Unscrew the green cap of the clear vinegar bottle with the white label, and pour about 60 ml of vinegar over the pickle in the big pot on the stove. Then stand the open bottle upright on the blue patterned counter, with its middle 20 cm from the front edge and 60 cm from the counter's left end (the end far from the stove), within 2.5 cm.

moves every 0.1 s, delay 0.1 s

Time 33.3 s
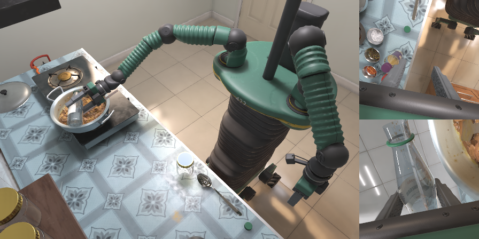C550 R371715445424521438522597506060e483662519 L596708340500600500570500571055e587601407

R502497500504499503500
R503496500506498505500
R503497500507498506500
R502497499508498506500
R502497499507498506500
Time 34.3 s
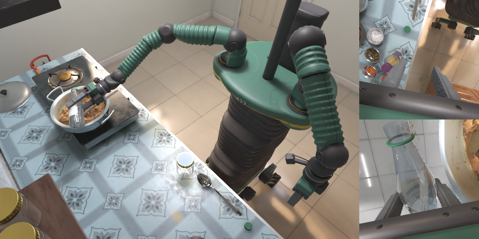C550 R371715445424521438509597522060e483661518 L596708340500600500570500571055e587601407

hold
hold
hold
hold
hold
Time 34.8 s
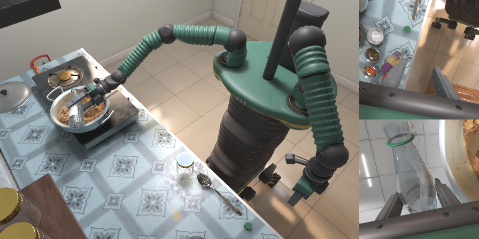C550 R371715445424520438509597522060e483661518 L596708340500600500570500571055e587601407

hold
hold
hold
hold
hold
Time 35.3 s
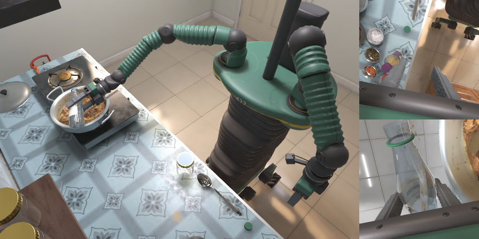C550 R371715445424520438509597522060e483661518 L596708340500600500570500571055e587601407

hold
hold
hold
hold
hold
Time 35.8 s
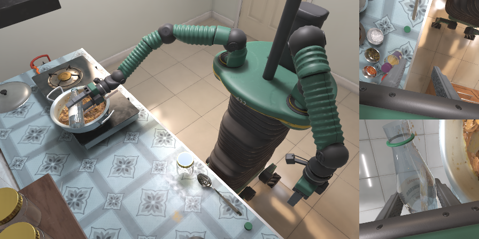C550 R371715445424520438509597522060e483661518 L596708340500600500570500571055e587601407

hold
hold
hold
hold
hold
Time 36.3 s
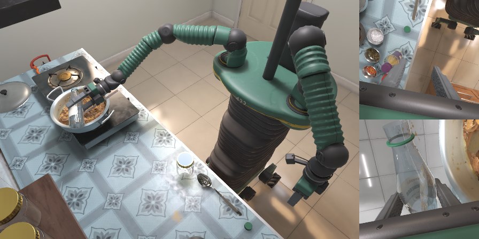C550 R371715445424520438509597522060e483661518 L596708340500600500570500571055e587601407

hold
hold
hold
hold
hold
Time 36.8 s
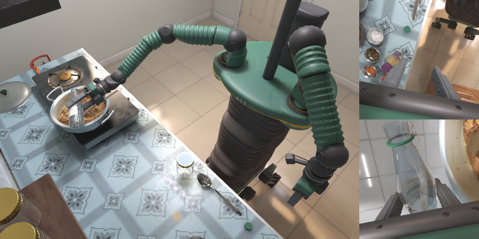C550 R371715445424520438509597522060e483661518 L596708340500600500570500571055e587601407

hold
hold
hold
hold
hold
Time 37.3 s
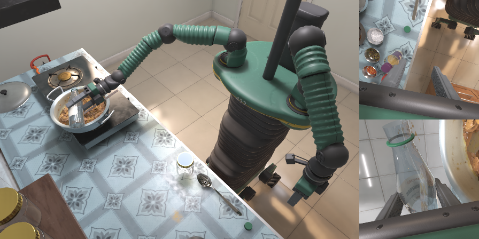C550 R371715445424520438509597522060e483661518 L596708340500600500570500571055e587601407

hold
hold
hold
hold
hold
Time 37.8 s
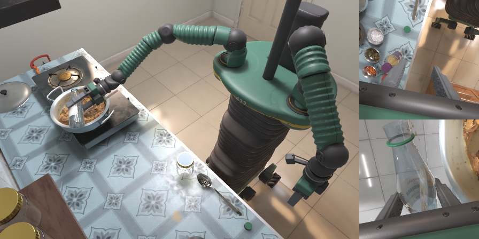C550 R371715445424520438509597522060e483661518 L596708340500600500570500571055e587601407

hold
hold
hold
hold
hold
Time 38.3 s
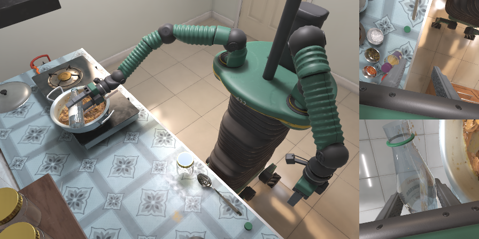C550 R371715445424520438509597522060e483661518 L596708340500600500570500571055e587601407

hold
hold
hold
hold
hold
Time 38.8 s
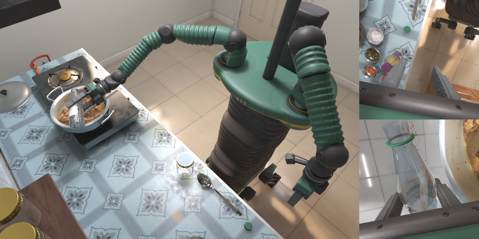C550 R371715445424520438509597522060e483661518 L596708340500600500570500571055e587601407

hold
hold
hold
hold
hold
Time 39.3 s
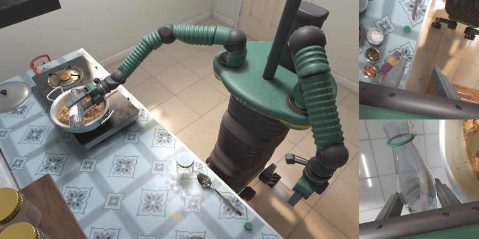C550 R371715445424520438509597522060e483661518 L596708340500600500570500571055e587601407

hold
hold
hold
hold
hold
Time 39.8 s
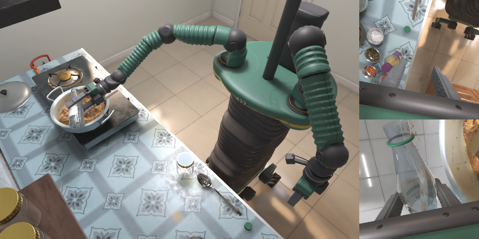C550 R371715445424520438509597522060e483661518 L596708340500600500570500571055e587601407

hold
hold
hold
hold
hold
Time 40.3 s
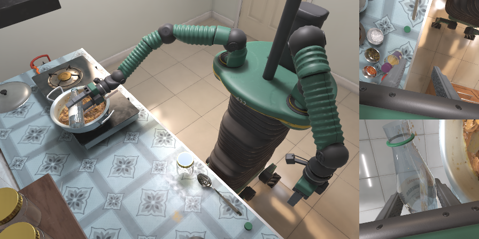C550 R371715445424520438509597522060e483661518 L596708340500600500570500571055e587601407

hold
hold
hold
hold
hold
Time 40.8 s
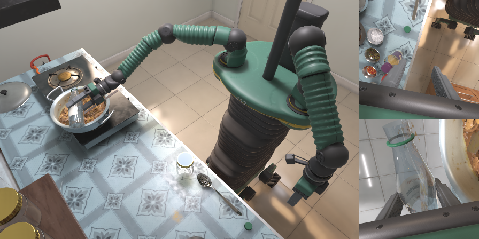C550 R371715445424520438509597522060e483661518 L596708340500600500570500571055e587601407

hold
hold
hold
hold
hold
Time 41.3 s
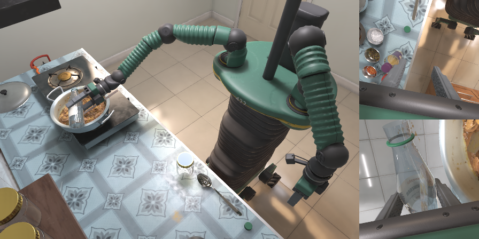C550 R371715445424520438509597522060e483661518 L596708340500600500570500571055e587601407

hold
hold
hold
hold
hold
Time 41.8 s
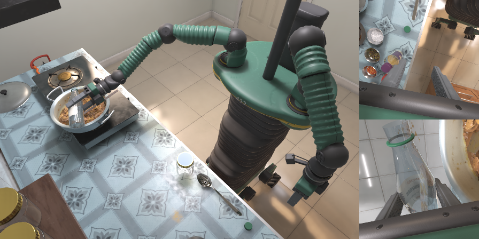C550 R371715445424520438509597522060e483661518 L596708340500600500570500571055e587601407

hold
hold
hold
hold
hold
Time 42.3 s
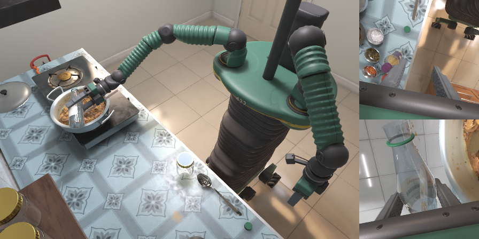C550 R371715445424520438509597522060e483661518 L596708340500600500570500571055e587601407

hold
hold
hold
hold
hold
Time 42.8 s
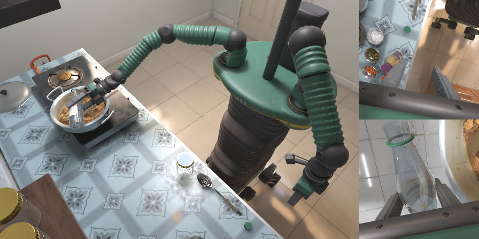C550 R371715445424520438509597522060e483661518 L596708340500600500570500571055e587601407

hold
hold
hold
hold
hold
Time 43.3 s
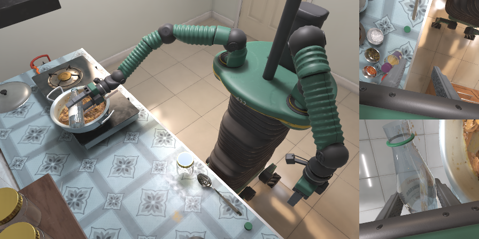C550 R371715445424520438509597522060e483661518 L596708340500600500570500571055e587601407

hold
hold
hold
hold
hold
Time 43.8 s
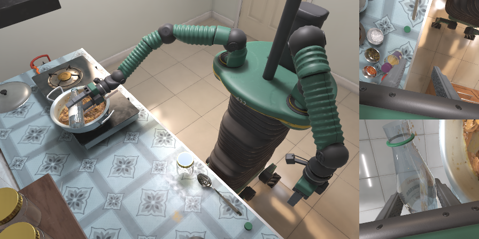C550 R371715445424520438509597522060e483661518 L596708340500600500570500571055e587601407

hold
hold
hold
R503497500499500499500
R503497500498500498500
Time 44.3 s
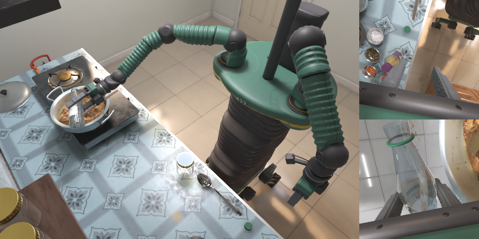C550 R371715445424520438509597522060e483661518 L596708340500600500570500571055e587601407

R502496500496501497500
R502496500494502496500
R503497500493502495500
R503498499494501495500
R502497500494501495500
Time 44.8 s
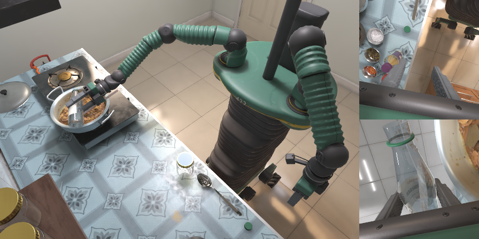C550 R371715445424521438515598514060e483662519 L596708340500600500570500571055e587601407

R502497500495501496500
R503497500496501497500
R503497500497501498500
R502496500498501499500
hold
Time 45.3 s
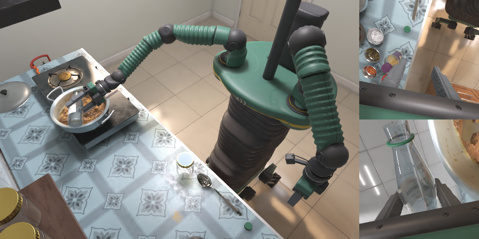C550 R371715445424521438522597505060e483662520 L596708340500600500570500571055e587601407

hold
hold
hold
hold
R502497500501499501500
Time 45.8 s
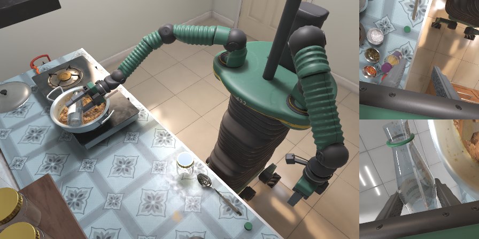C550 R371715445424521438522597505060e483662520 L596708340500600500570500571055e587601407

R502497500503499503500
R503497500506499505500
R503497500507498506500
R502497500508498506500
R502498500507498506500
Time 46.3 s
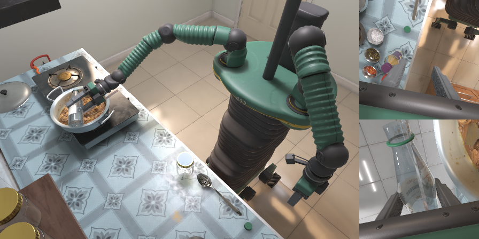C550 R371715445424521438515598514060e483662519 L596708340500600500570500571055e587601407

R503497500505499505500
R503497500503499503500
R502497500
hold
hold
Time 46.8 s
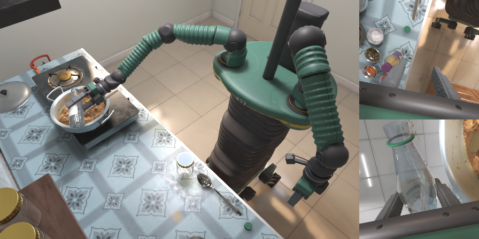C550 R371715445424521438509597521060e483661519 L596708340500600500570500571055e587601407

hold
hold
R504497499
hold
R504496499
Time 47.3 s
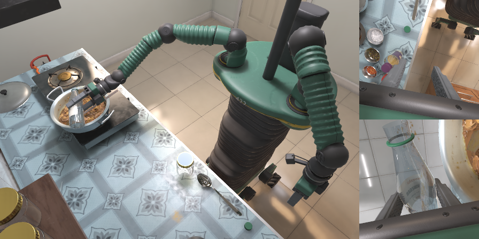C550 R371715445424521438509597521060e483661519 L596708340500600500570500571055e587601407

hold
hold
R502497500
hold
hold
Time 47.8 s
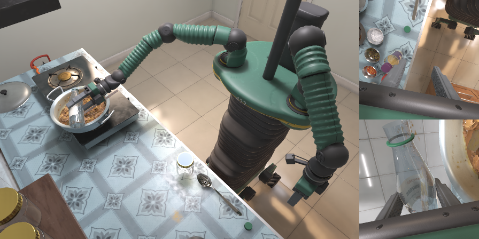C550 R372715444424521438509597521060e483661519 L596708340500600500570500571055e587601407

hold
hold
hold
hold
hold
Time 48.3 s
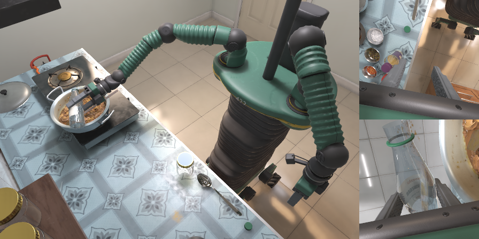C550 R372715444424521438509597521060e483661519 L596708340500600500570500571055e587601407

hold
hold
hold
hold
hold
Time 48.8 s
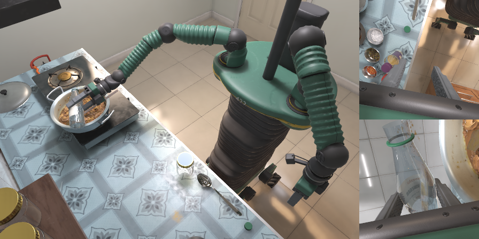C550 R372715444424521438509597521060e483661519 L596708340500600500570500571055e587601407

hold
hold
hold
hold
hold
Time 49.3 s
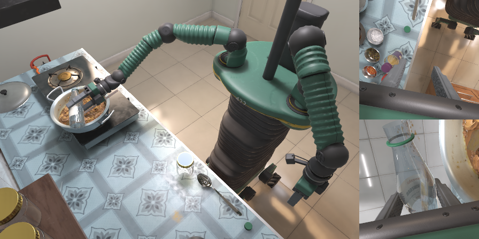C550 R372715444424521438509597521060e483661519 L596708340500600500570500571055e587601407

hold
hold
hold
hold
hold
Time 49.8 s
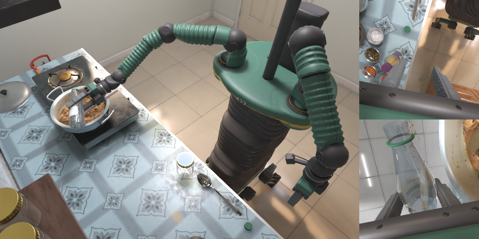C550 R372715444424521438509597521060e483661519 L596708340500600500570500571055e587601407

hold
hold
hold
hold
hold
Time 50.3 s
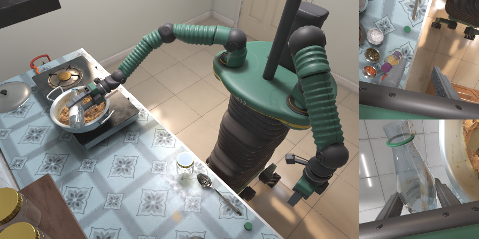C550 R372715444424521438509597521060e483661519 L596708340500600500570500571055e587601407

hold
hold
hold
hold
hold
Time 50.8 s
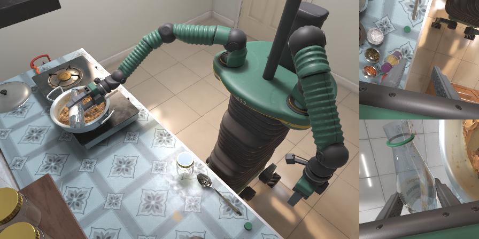C550 R372715444424521438509597521060e483661519 L596708340500600500570500571055e587601407

hold
hold
hold
hold
hold
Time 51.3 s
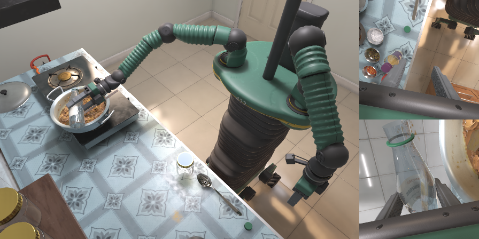C550 R372715444424521438509597521060e483661519 L596708340500600500570500571055e587601407

hold
hold
hold
hold
hold
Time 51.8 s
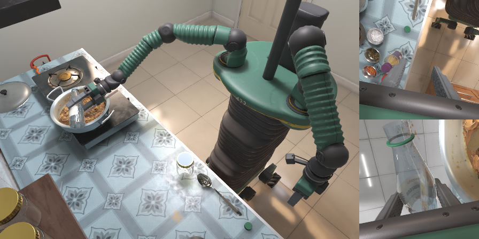C550 R372715444424521438509597521060e483661519 L596708340500600500570500571055e587601407

hold
hold
hold
R503495499502499502500
R503492499504499503500
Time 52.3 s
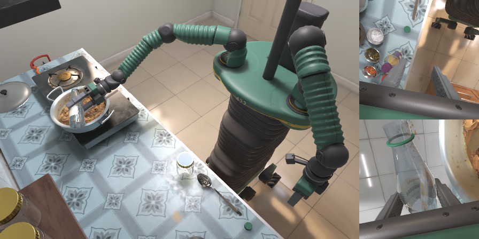C550 R372715444424521438509597521060e483661519 L596708340500600500570500571055e587601407

R504487498507498506500
R505484496509497508500
R506480495512497510500
R506478494514496512500
R508478494515495512500
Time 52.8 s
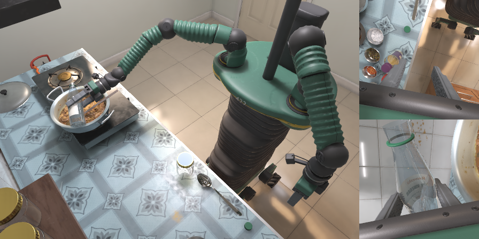C550 R373709443424521438495592538060e484655518 L596708340500600500570500571055e587601407

R511480493514495512500
R517484491514494512500
R523489488514492511500
R529493485514491511500
R534495483514490510500
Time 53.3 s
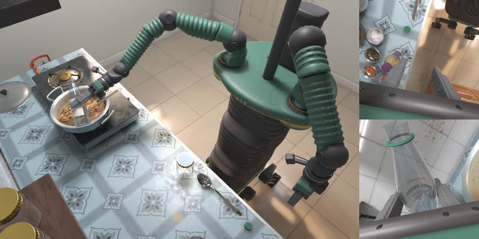C550 R380702438427522435471576559060e486643516 L596708340500600500570500571055e587601407

R536497482514490510500
R537498482514490510500
R537499482514489509500
R537499482514489509500
R537499482514489510500
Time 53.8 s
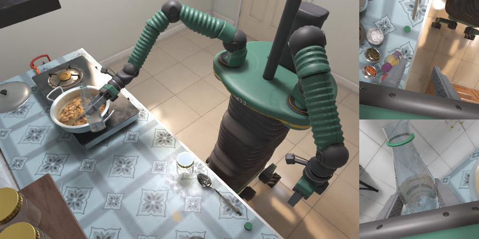C550 R397702430434527430450554568060e490631512 L596708340500600500570500571055e587601407

R536499482514490510500
R536499482514490509500
R537498482514490509500
R537499483514489509500
R536499483513489509500
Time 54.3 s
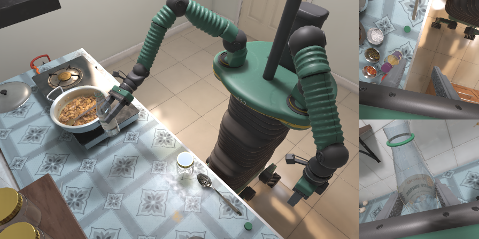C550 R417702420443535426429522566060e496620504 L596708340500600500570500571055e587601407

R537500481512489509500
R539501478510490507500
R543502473507490505500
R545504469504489503500
R547505466502489502500
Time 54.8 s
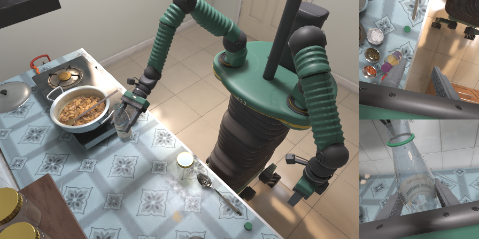C550 R437704409452542423416501554060e503613495 L597708340500600500570500571055e587601407

R548505464500489500500
R548505464500489500500
R549506464500488500500
R549508464500488500500
R548511465500489500500
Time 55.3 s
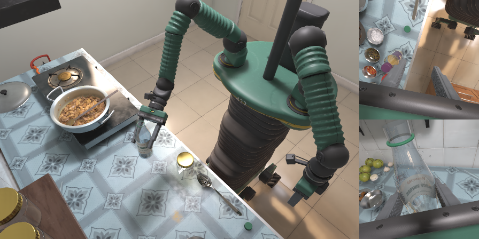C550 R461708390468542415407500536060e505613485 L597708339500600500570500571055e587601407

R547514466500489500500
R546517467500489500500
R545519468500489500500
R545521468500488500500e495524478
R545521468500488500500e496526478
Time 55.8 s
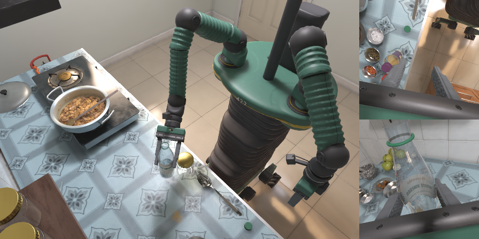C550 R483717373483542411402500518060e505620473 L597708339500600500570500571055e587601407

R544522469500489500500
R543523471500490500500
R540526473500491500500
R536530475500494500500
R531533478500496500500
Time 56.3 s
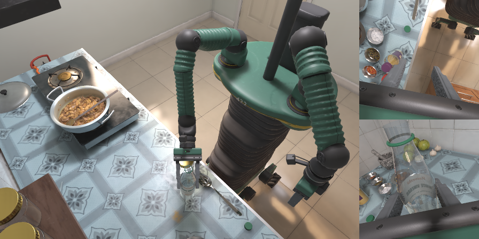C550 R507731355502542409400500498060e506634460 L597708339500600500570500571055e587601407

R525536483
R520537487
R514537491
R509535495500500500500
R503530500
